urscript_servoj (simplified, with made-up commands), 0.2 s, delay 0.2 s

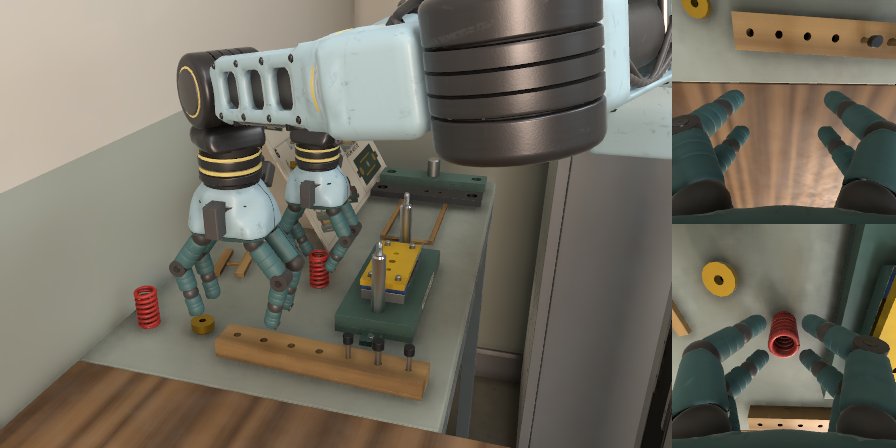R joints 78 -1 -99 74 -99 78 76, 435 79 868, 0 0 -100, -100 -1 0, 29, tips 19 -23 131, 19 23 131, -19 23 131, -19 -23 131. L joints 91 73 -102 110 -93 80 -142, 433 330 935, 0 0 -100, -100 -1 0, 67, tips 19 42 131, 19 -42 132, -19 -42 131, -19 42 131. Torso joints 728. Base. Camera 166 850 1273, 28 -87 -40, -95 -30 -1
right: servoj([1.3669, -0.0102, -1.7314, 1.2995, -1.7331, 1.3612, 1.3317])
right: rq_move(188)
right: set_thumb([0.019, -0.023, 0.131])
right: set_index([0.019, 0.023, 0.131])
right: set_middle([-0.019, 0.023, 0.131])
right: set_ring([-0.019, -0.023, 0.131])
left: servoj([1.5858, 1.2738, -1.7722, 1.9278, -1.6315, 1.3904, -2.4731])
left: rq_move(101)
left: set_thumb([0.019, 0.042, 0.131])
left: set_index([0.019, -0.042, 0.132])
left: set_middle([-0.019, -0.042, 0.131])
left: set_ring([-0.019, 0.042, 0.131])
set_torso([0.728])
set_base([0.000, 0.000, 0.0000])

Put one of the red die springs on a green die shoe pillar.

right: rq_move(223)
right: set_thumb([0.019, -0.014, 0.132])
right: set_index([0.019, 0.015, 0.131])
right: set_middle([-0.019, 0.015, 0.131])
right: set_ring([-0.019, -0.015, 0.131])
left: rq_move(100)
left: set_thumb([0.019, 0.042, 0.130])
left: set_index([0.019, -0.043, 0.132])
set_base([0.000, 0.000, -0.0001])
